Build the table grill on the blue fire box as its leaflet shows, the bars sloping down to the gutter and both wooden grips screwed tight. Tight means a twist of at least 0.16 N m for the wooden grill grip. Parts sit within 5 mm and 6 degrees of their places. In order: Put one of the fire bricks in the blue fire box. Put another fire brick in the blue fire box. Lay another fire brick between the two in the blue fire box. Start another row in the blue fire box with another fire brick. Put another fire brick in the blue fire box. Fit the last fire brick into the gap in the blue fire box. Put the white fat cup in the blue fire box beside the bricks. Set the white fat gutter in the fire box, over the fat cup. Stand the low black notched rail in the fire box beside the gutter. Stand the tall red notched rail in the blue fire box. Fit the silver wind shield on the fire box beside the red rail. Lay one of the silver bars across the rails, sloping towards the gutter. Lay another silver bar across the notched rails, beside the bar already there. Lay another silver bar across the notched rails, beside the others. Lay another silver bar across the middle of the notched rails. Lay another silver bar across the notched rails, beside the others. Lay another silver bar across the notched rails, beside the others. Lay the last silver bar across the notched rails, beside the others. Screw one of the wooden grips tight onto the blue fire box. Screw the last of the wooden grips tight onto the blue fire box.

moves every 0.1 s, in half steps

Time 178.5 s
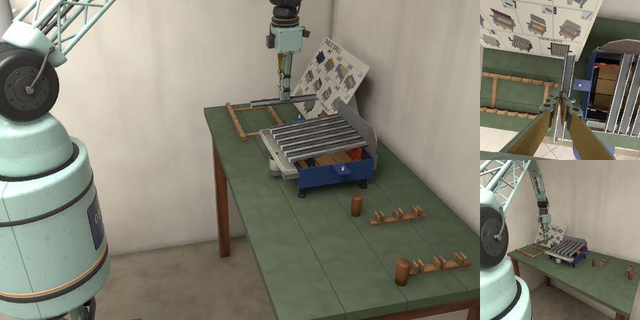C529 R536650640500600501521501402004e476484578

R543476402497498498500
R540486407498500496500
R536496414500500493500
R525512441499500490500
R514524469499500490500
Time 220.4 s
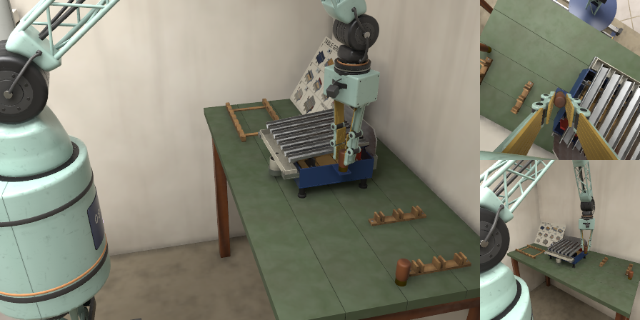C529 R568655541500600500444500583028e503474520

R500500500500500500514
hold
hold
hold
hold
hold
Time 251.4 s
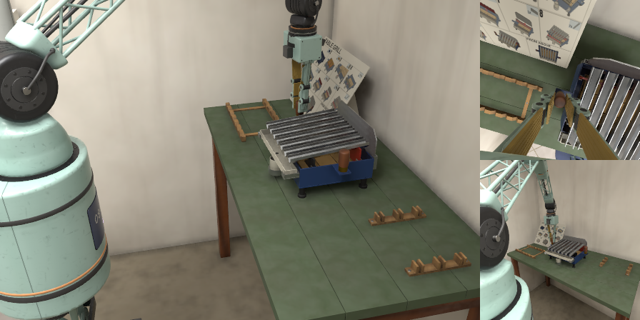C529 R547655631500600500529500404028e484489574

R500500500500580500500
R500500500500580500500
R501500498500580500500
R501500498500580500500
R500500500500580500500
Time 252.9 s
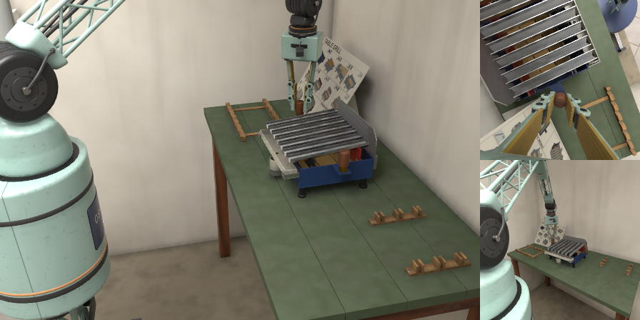C529 R548656631500600500409500542028e484489574

R501500498500536500500
R500500500500510500500
hold
hold
R501500498500500500510
hold
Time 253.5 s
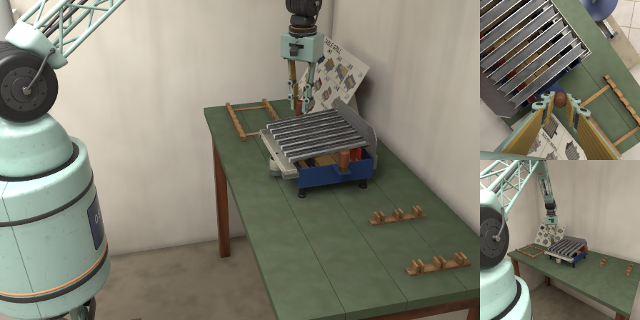C529 R548656631500600500418500557030e484489574

hold
hold
R499500502500486500500
R499500502500456500500
R500500500500430500500
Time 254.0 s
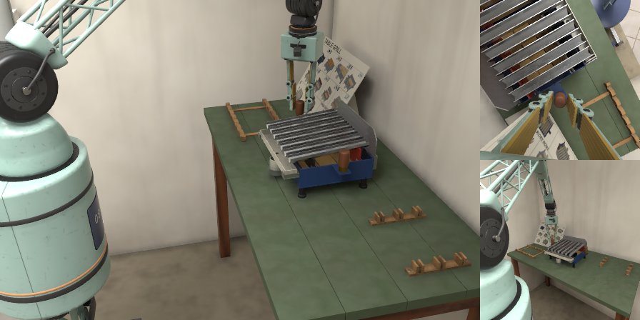C529 R548656631500600500407500537038e484489574

R500500500500420500500
R500500500500422500500
R500500500500422500500
R500500500500420500500
R500500500500420500500
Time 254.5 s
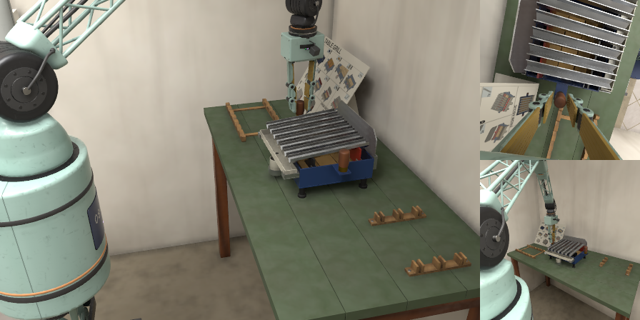C529 R548656631500600500407500463038e484489574

R500500500500422500500
R500500500500422500500
R500500500500422500500
R500500500500422500500
R500500500500420500500
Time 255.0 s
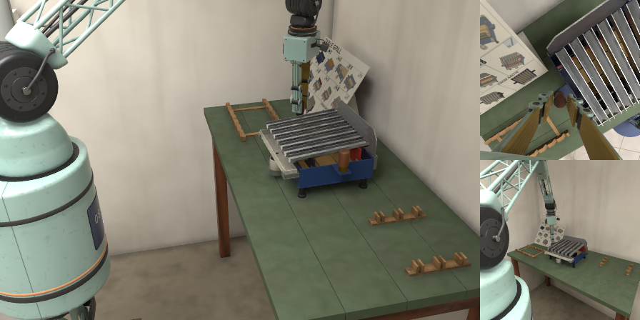C529 R548656631500600500458500409038e484489574

R500500500500420500500
R500500500500422500500
R500500500500422500500
R500500500500422500500
R500500500500422500500
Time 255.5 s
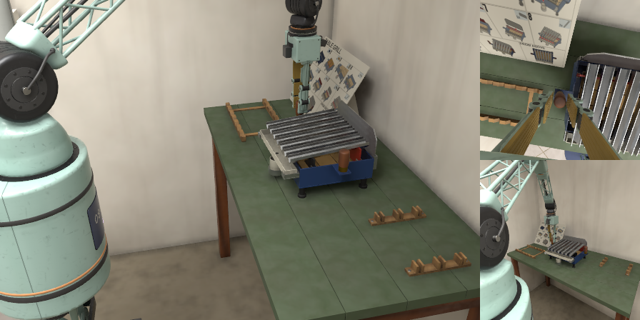C529 R548656631500600500532500405038e484489574

R500500500500420500500
R500500500500422500500
R500500500500422500500
R500500500500422500500
R500500500500422500500
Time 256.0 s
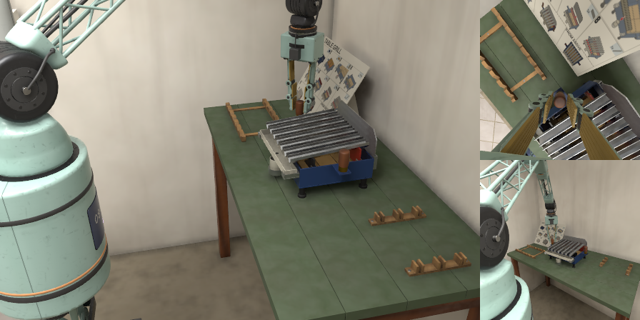C529 R547656631500600500588500453038e484489574

R500500500500422500500
R500500500500420500500
R500500500500420500500
R500500500500420500500
R500500500500422500500
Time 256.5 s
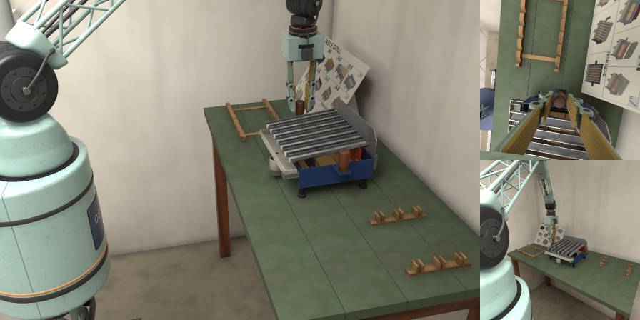C529 R548656631500600500596500527038e484489574

R500500500500422500500
R500500500500422500500
R500500500500422500500
R500500500500422500500
R500500500500426500500
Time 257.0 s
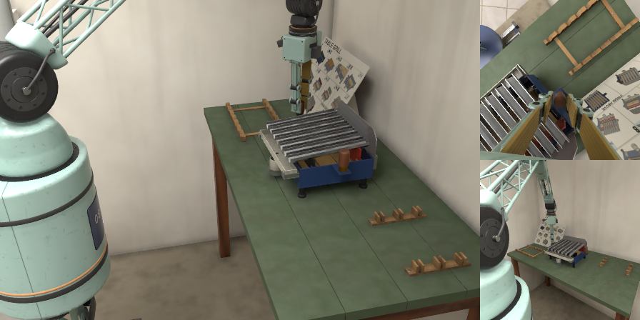C529 R548656631500600500553500585038e484489574

R500500500500452500500
R500500500500482500500
hold
hold
R500500500500502500482
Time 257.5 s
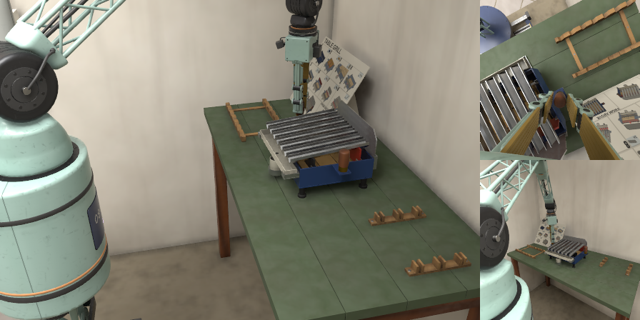C529 R548656631500600500539500592038e484489574

hold
hold
hold
hold
hold
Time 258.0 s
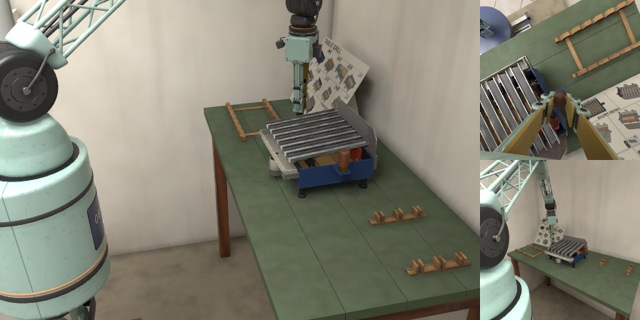C529 R548656631500600500540500592028e484489574

R500500500500504500500
R500500500500530500500
R500500500501562498500
R500500500501580498500
R500500500500582500500
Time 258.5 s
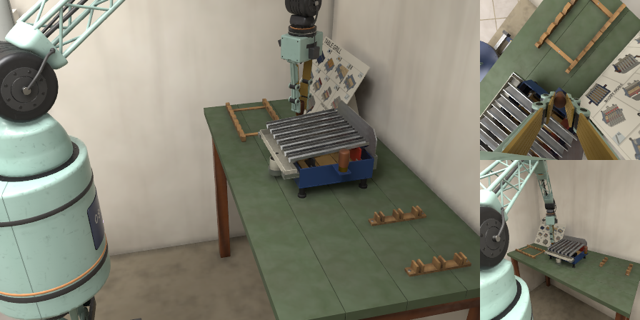C529 R548656631500600500578500563028e484489574

R500500500500580500500
R500500500500580500500
R500500500500582500500
R500500500500582500500
R500500500500580500500
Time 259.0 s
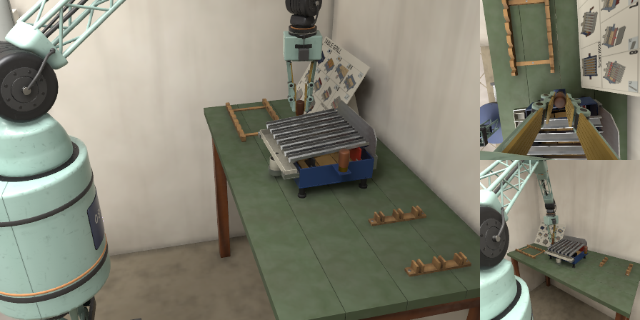C529 R548656631500600499600500491028e484489574

R500500500500580500500
R500500500501582498500
R500500500500582500500
R500500500500580500500
R500500500500580500500
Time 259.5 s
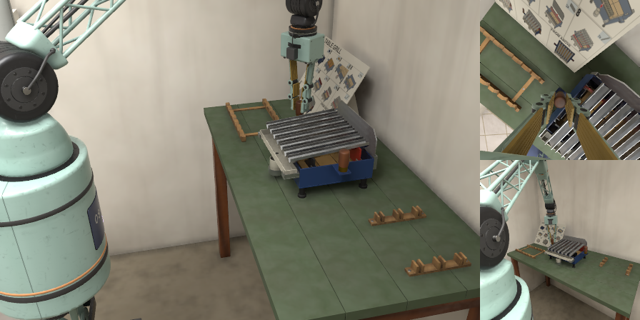C529 R547656631500600500565500424028e484489574

R500500500501582498500
R500500500500582500500
R500500500500580500500
R501500498500580500500
R500500500500582500500
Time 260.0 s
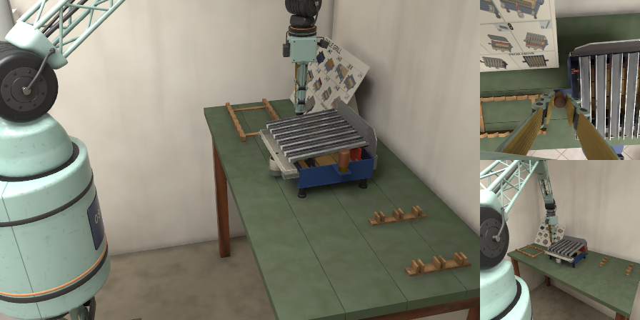C529 R547656631500600500492500400028e484489574

R500500500500582500500
R500500500500580500500
R501500498500580500500
R501500498500582500500
R500500500500582500500
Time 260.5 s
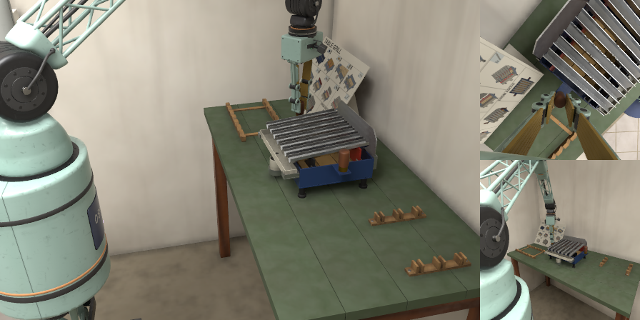C529 R547656631500600500424500435028e484489574

R500500500500580500500
R500500500500580500500
R501500498500582500500
R501500498500582500500
R501500498500582500500
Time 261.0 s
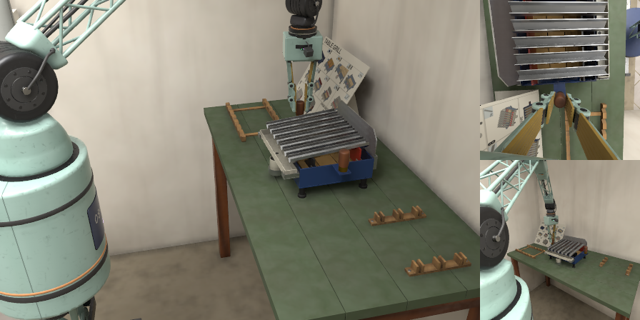C529 R548656631500600500400500506028e484489574

R500500500500582500500
R500500500500582500500
R502500501500558500500
R502500501500526500500
hold
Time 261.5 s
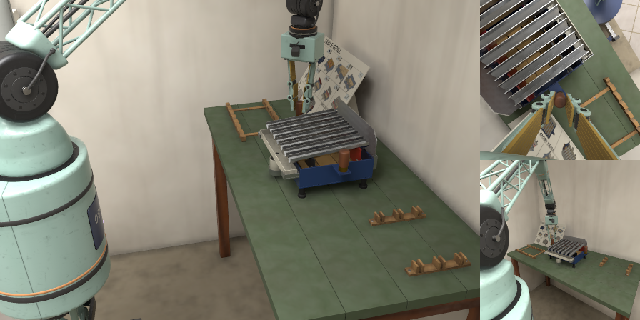C529 R548656631499600500415500553028e485490574

R500500500
R500500500501500498513
hold
hold
hold
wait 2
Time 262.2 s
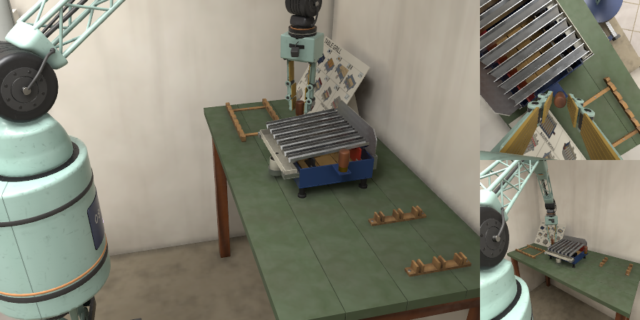C529 R548656631500600500415500553042e484489574

R500484500500500500518
R500464500
R498442499
R498434496
R492426491
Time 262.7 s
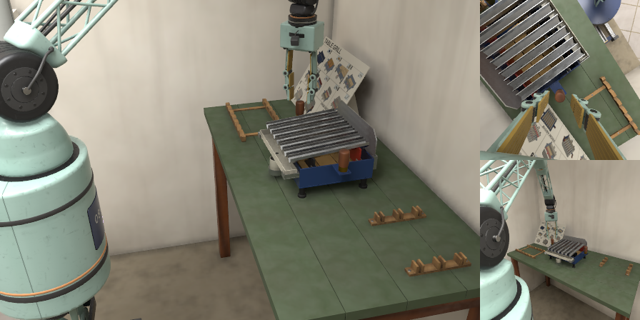C529 R547647631501600501415500553060e481482571

R483422486
R475422479
R469424473
R466428471
R466432471
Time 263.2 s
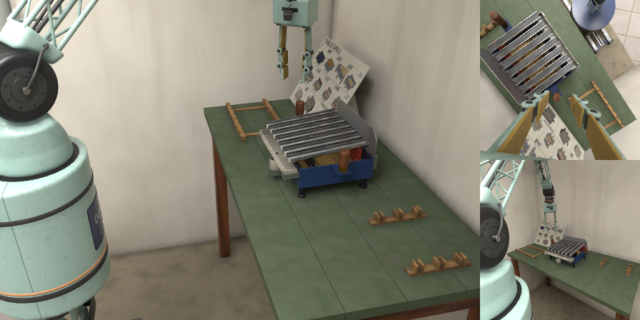C529 R541624625502600501415501553060e471466562

R472448477
R482466483
R492484493
hold
hold
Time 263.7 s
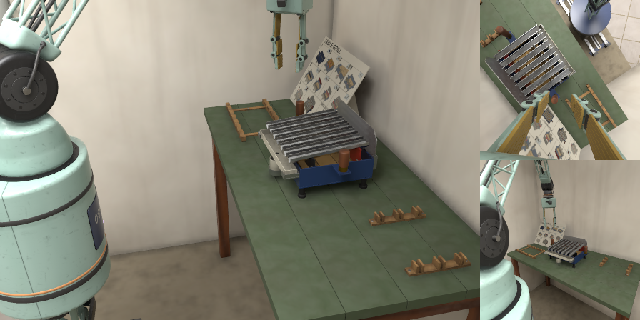C529 R536616621501600501415500553060e466459557

R500502500
hold
hold
R505510503499492502482
R509522508500484500500
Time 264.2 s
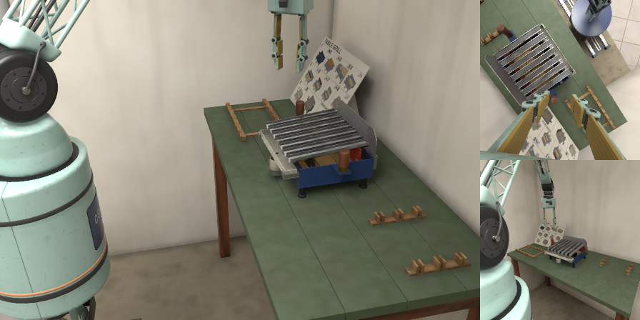C529 R537617621500600500413500549053e467460558

R514538512500476500500
R514544515500470500500
R520548516500468500500
R520550516501466498500
R519548515501466498500
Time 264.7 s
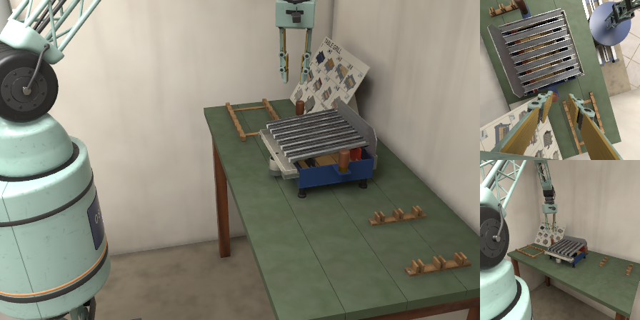C529 R542630625499600499402499522042e474470564

R518548517501466498500
R519550518501466498500
R520550516501468498500
R519550515503470499500
R515552513504472498500
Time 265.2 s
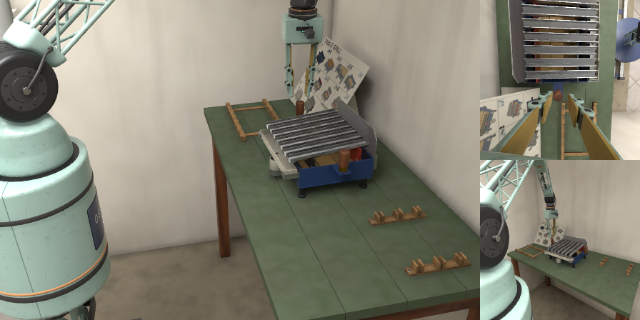C529 R547643630499600499400499491042e480481570

R509548508502482497500
R502538504
R500532500
R500528500
R500528500
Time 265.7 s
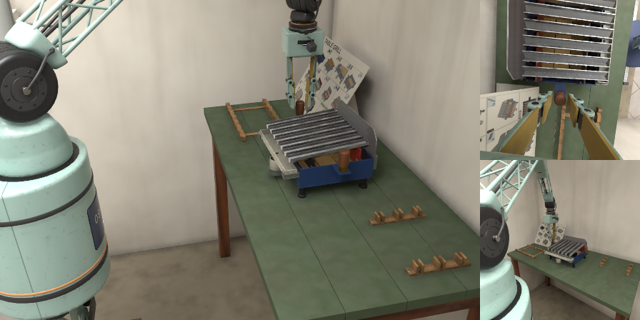C529 R548653631500600499401500486042e483488573

R500526500
R500516500
hold
R500498500
hold
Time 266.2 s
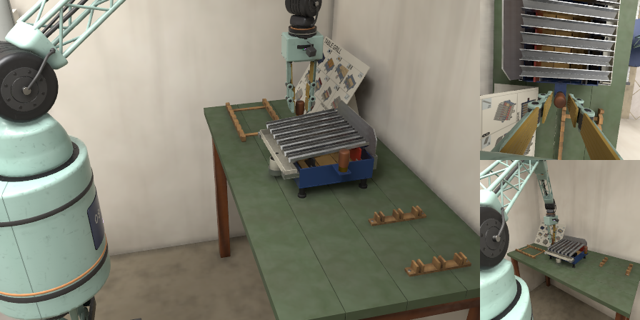C529 R548656631500600500401500486042e484489574

R500500500500500500476
hold
hold
hold
hold
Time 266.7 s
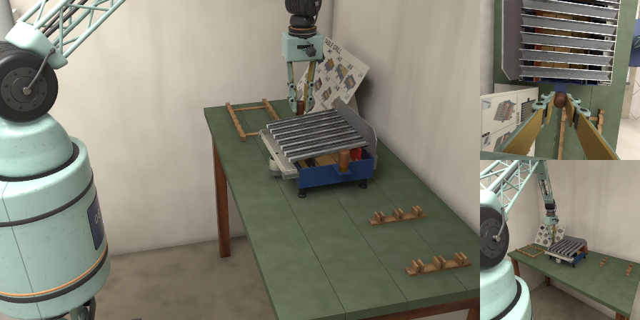C529 R547656631500600500401500486028e484489574

hold
R500500500500502500500
R500500500500512500500
R500500500500522500500
R500500500500528500500
R500500500500528500500
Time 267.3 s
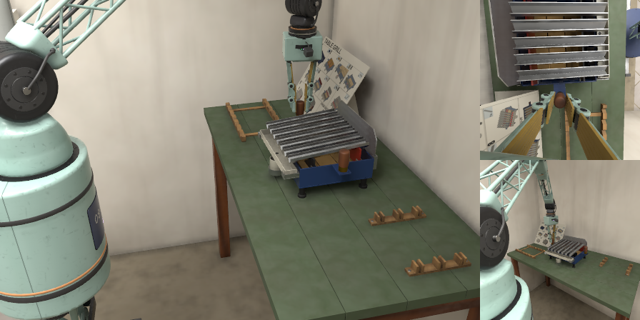C529 R547656631500600499400500501028e484490574

R500500500500522500500
R500500500502516501500
R500500500500512500500
R500500500500512500500
R500500500500512500500
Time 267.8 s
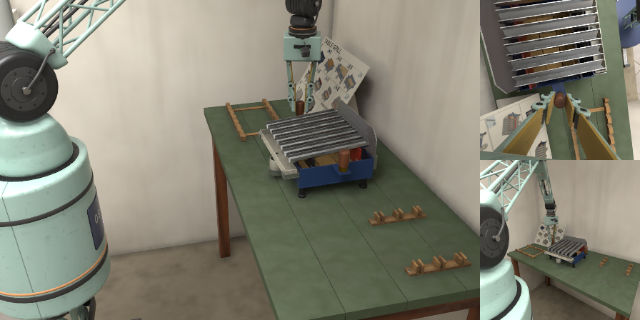C529 R547656631500600500401500513028e484490574

R500500500500496500500
hold
hold
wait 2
R500500500500498500514
hold
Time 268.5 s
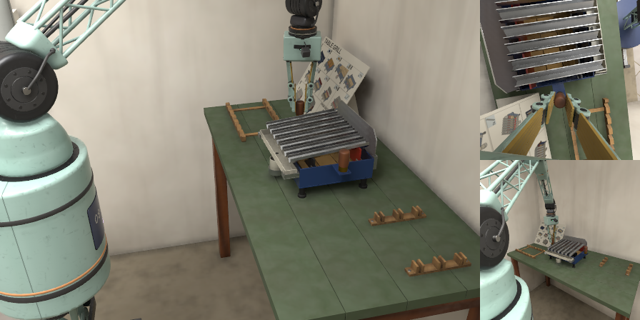C529 R547656631500600500401500511030e484490574

hold
hold
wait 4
R500500500500500500476
hold
hold
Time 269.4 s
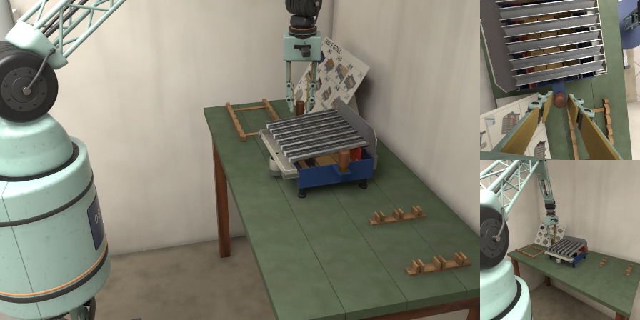C529 R547656631500600500401500510036e484490574

hold
hold
hold
R500500500500518500500
R500500500500550500500
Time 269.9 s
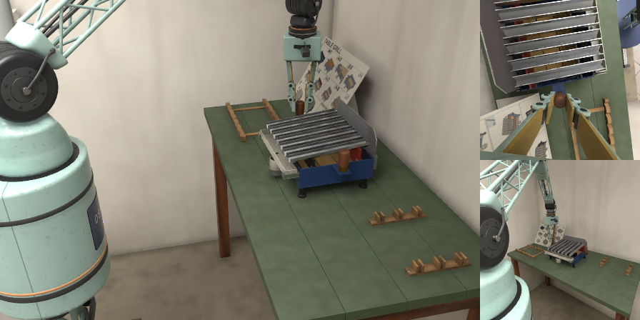C529 R547656631500600500401500515028e484490574

R500500500500564500500
R500500500500542500500
hold
hold
R500500500500502500514
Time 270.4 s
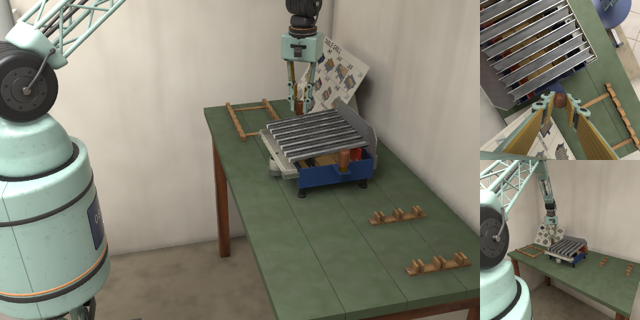C529 R547656631500600500410500543028e485490574

hold
hold
hold
hold
hold
R500480500
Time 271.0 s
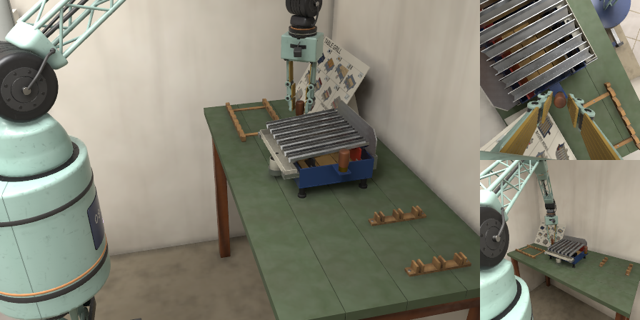C529 R547656631500600500410500543042e485490574

R501458498
R502440485
R506440469
R514452439500498500500
R521468413
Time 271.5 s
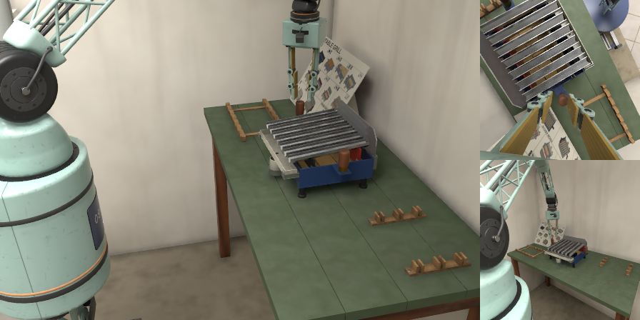C529 R549642624501600500410501543042e482479566

R525484397499498502500
R525490397499496502500
R523496396
R524498394497498501500
R524498394497498501500
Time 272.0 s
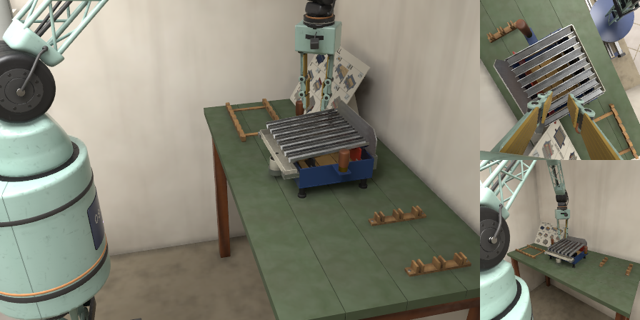C529 R556640595500600501409500540042e486471549

R525500397497496501500
R526500395
R524500394497498501500
R524500394497498501500
R523502396496496500500
